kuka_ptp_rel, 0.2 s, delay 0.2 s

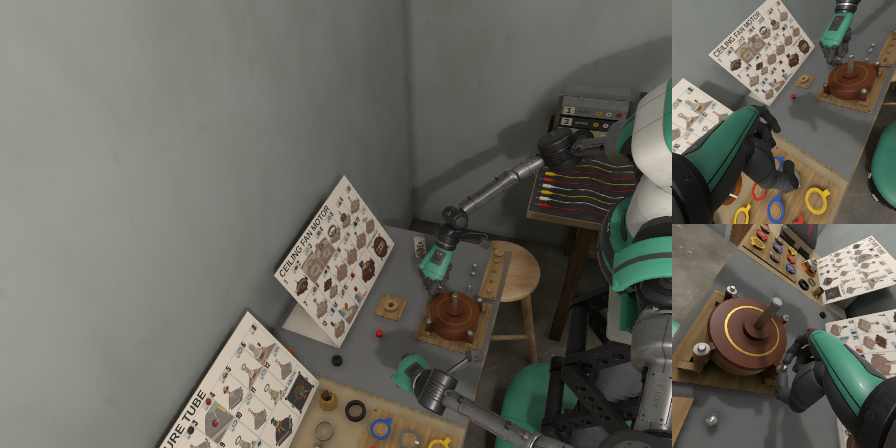R joints 53 34 -80 81 81 -42 -37, 463 -42 57, 0 -1 -100, 29 96 -1, 5, tips 17 32 106, 18 62 108, 6 43 72, -10 41 61, -22 40 55. L joints 73 88 -95 110 107 -36 -25, 400 319 188, -11 -14 -98, -82 58 1, 31, tips 16 -15 107, 16 -78 108, 6 -44 75, -10 -40 66, -22 -39 59. Torso joints 358. Base. Camera 238 836 1235, 37 -62 -70, -91 -39 -13

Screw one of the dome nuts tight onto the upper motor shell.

R: PTP_REL {A1 0.07, A2 -0.55, A3 0.43, A4 -1.13, A5 1.22, A6 -1.39, A7 -2.88}
R: GRIP(5.2)
R: SET_ring({ring_x 0.0, ring_y 0.0, ring_z 1.7})
L: PTP_REL {A1 0.00, A2 0.00, A3 0.00, A4 0.03, A5 -0.05, A6 0.00, A7 0.05}
L: GRIP(31.4)
